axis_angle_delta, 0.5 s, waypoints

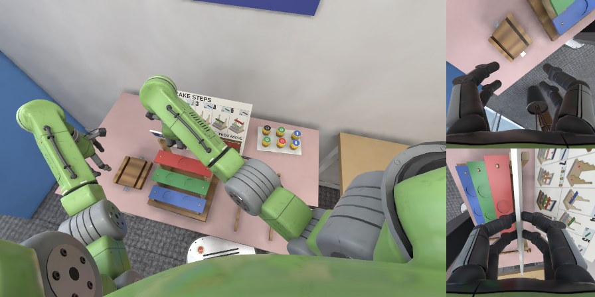R 476 70 299, 9 -4 -100, 89 -45 10, 0, tips 18 -8 143, 18 7 143, -18 7 144, -18 -8 144. L 461 374 265, 0 0 -100, -93 -37 0, 71, tips 18 44 146, 18 -43 146, -18 -44 147, -18 44 146. Base. Camera 96 -10 895, 47 -8 -88, -17 -98 0

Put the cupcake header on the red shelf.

right position: 0.7 -0.3 -1.6; rotation: 0.48 0.88 -0.01 7.9; thumb: 0.0 2.6 -1.7; index: 0.0 -3.9 -3.1; middle: 0.0 -4.0 -3.1; ring: 0.0 4.1 -3.4
left position: 0.0 0.0 0.0; rotation: -0.39 0.92 -0.02 0.1; gripper: 7.2; thumb: 0.0 0.0 0.0; index: 0.0 -0.1 0.0; middle: 0.0 0.0 0.0; ring: 0.0 0.0 0.0
base: 0.0 0.0 0.0
